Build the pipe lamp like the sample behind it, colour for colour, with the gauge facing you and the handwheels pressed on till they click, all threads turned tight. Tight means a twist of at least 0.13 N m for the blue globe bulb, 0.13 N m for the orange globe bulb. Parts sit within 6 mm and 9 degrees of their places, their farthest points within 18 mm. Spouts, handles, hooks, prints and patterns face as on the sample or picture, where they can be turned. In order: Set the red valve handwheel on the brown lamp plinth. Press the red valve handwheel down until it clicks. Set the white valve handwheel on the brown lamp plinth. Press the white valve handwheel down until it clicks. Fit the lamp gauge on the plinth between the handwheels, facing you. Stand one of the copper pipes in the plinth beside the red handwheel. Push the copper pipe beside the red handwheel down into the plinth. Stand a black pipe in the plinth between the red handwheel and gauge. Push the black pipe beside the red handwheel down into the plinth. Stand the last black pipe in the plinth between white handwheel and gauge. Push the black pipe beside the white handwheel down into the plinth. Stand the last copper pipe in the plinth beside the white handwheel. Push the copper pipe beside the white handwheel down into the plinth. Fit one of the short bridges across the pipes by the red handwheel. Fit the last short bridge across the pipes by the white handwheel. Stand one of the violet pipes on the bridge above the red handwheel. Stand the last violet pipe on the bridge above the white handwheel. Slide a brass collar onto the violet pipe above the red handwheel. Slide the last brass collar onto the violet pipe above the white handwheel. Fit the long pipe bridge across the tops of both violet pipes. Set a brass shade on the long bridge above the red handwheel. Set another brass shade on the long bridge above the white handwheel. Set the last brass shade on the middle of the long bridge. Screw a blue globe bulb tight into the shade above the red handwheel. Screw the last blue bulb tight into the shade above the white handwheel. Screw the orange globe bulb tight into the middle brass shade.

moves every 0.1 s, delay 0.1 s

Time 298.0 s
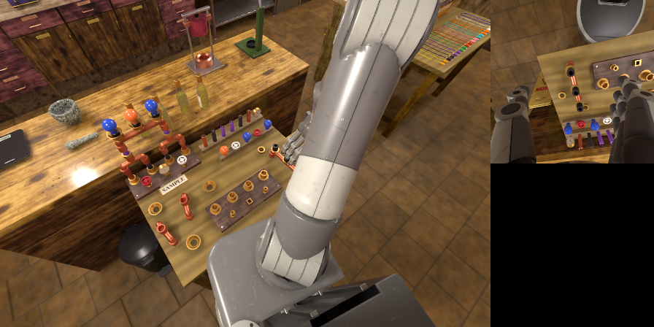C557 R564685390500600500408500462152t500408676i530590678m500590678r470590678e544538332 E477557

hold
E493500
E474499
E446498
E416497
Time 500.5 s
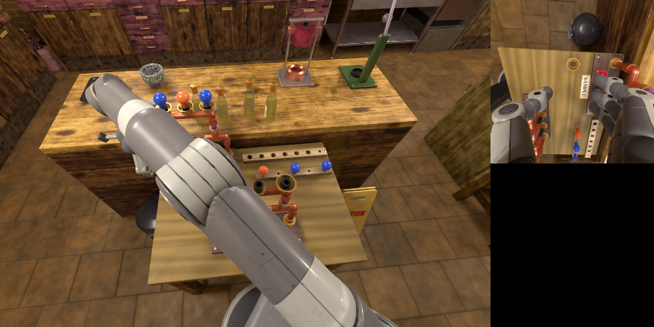C555 R417661368500600501491499600072t500451676i530546678m500547678r470546678e483572296 E532555

R500552502500500500500
R501552501
R501553501
R502552500500500501500
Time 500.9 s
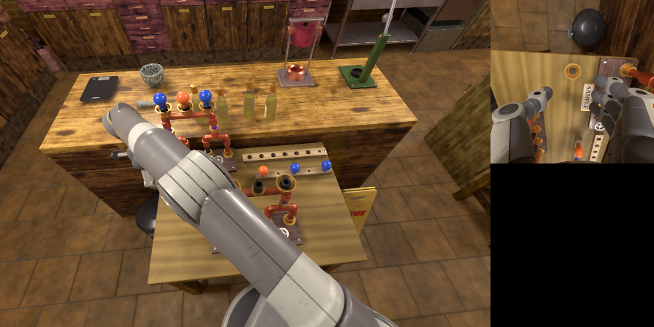C555 R415684368501600500490500600072t500451676i530546678m500547678r470546678e479584300 E532555

R501550500
R501545501
R500538500500500500500
R500525500
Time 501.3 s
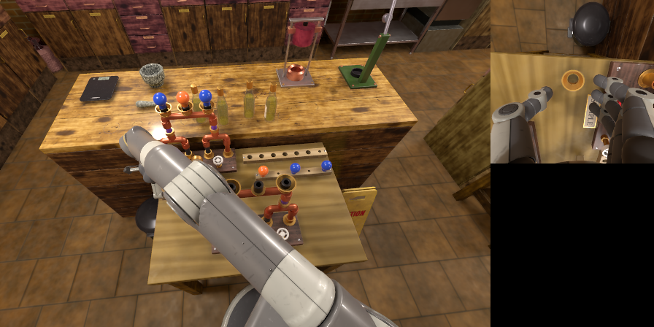C555 R416706368500600500490500600072t500451676i530546678m500547678r470546678e477596303 E532555

R501515500
R501506500
hold
hold
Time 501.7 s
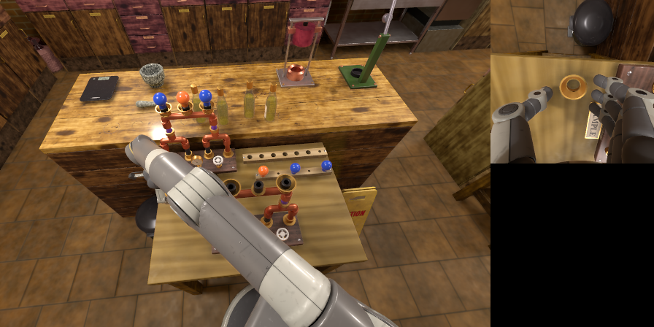C555 R416714368501600500491500600072t500451676i530546678m500547678r470546678e476602304 E532555

hold
R501505501
R501511501
R501516501
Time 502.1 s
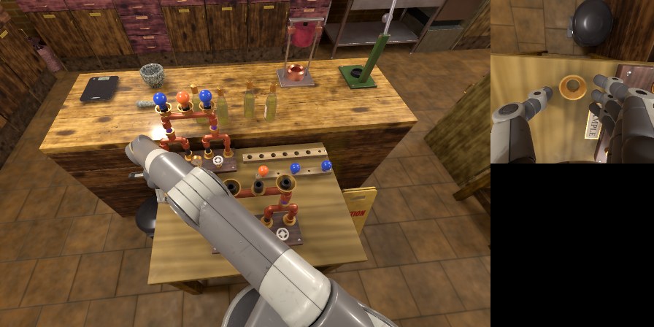C555 R416715369500600500491500600072t500451676i530546678m500547678r470546678e476603304 E532555

R500518501500500501500
R501517500
R500511500
R500505500
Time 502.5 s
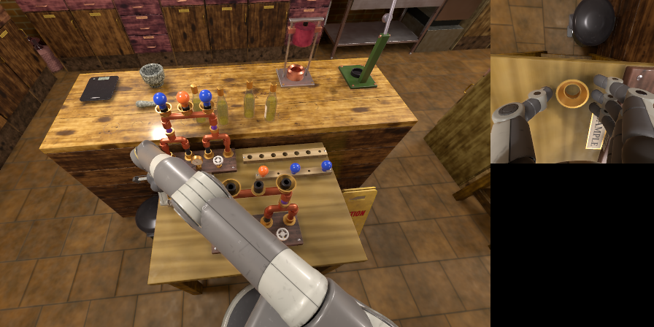C555 R416723369500600500491500600072t500451676i530546678m500547678r470546678e476608305 E532555

R500501500
hold
hold
Rt500508500i500492500m500492500r500492500
R500499500t500512500i500488500m500488500r500488500
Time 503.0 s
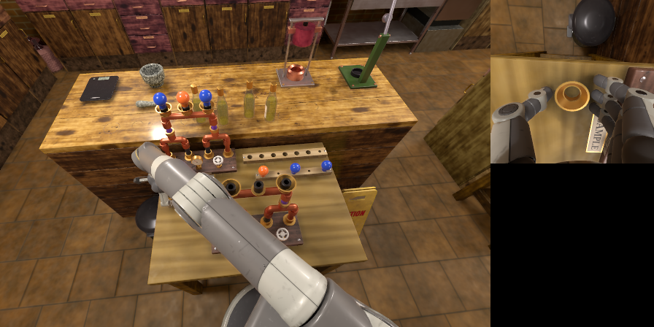C555 R416724369500600500491500600069t500452676i530545678m500545678r470545678e476609305 E532555

R500500499t500512500i500488500m500488500r500488500
Rt500512500i500488500m500488500r500488500
Rt500504499i500498500m500497499r500498500
R500501500t500513496i500495499m500493498r500495499
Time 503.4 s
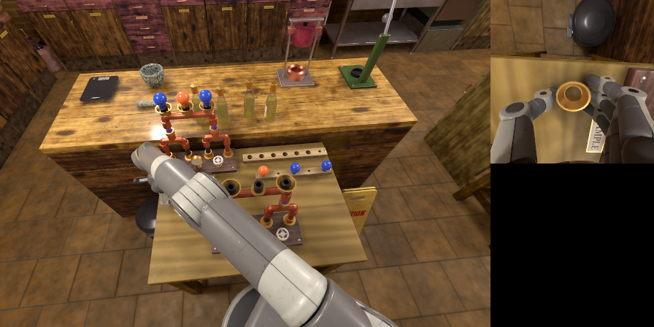C555 R416724369500600500491500600048t500464676i530532678m500535679r470532678e476609305 E532555

Rt500523492i500491497m500486496r500491497
Rt500528490i500487496m500482496r500487496
Rt500520493m500484496
Rt500519494i500491499m500477495r500491499
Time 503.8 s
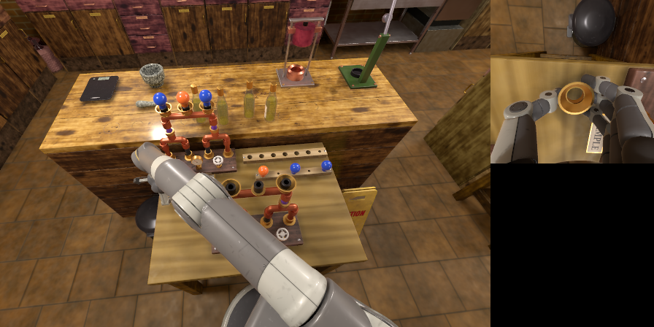C555 R416724369500600500491500600035t500476672i530522675m500534678r470522675e476610305 E532555

Rt500514496i500495500m500481496r500496500
R501499500t500510498i500498501m500483497r500500501
R501495500t500506499i500502501m500486498r500504502
R500488500t500502500i500504501m500488498r500506502
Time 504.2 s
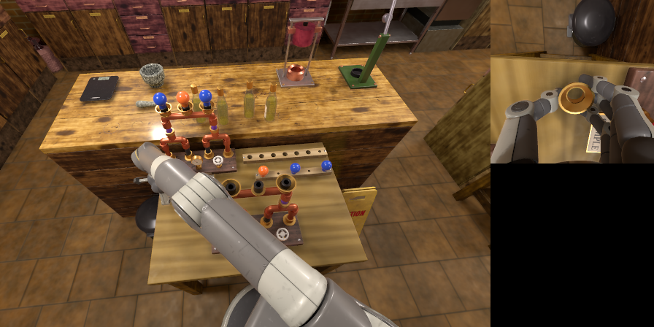C555 R416724369500600500491500600035t500476674i530520676m500534678r470517675e476609305 E532555

R499476500t500500501i500505501m500490498r500506502
R500465499t500498500i500505501m500491498r500506501
R501455500501500499500t500498500i500504501
R501450500i500503501m500493499r500503501e501467489
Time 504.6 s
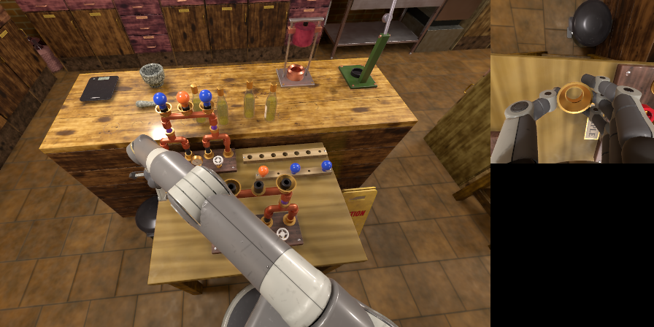C555 R416709369500600501491499600038t500471675i530525677m500532678r470525677e477597303 E532555

R500448499t500499500m500495499r500502501
R500447499500500500500t500502500m500494499r500501500
R500447500t500504500i500499500m500493499r500499500
R501448500t500505499
